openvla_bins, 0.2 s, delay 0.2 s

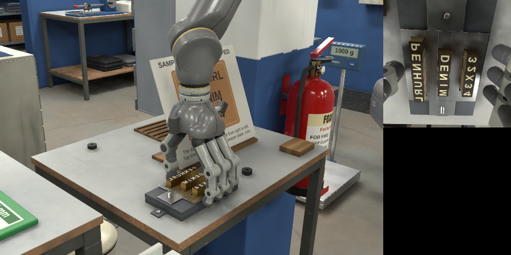R 6 109 868, 0 94 34, 74 23 -64, 107, tips 0 -67 176, 30 63 178, 0 63 178, -30 63 178. Base. Camera 446, 1 -94 -35

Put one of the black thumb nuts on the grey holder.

129 117 124 128 128 128 178 128 128 128 128 128 128 128 128 128 128 128 128 128 128 128
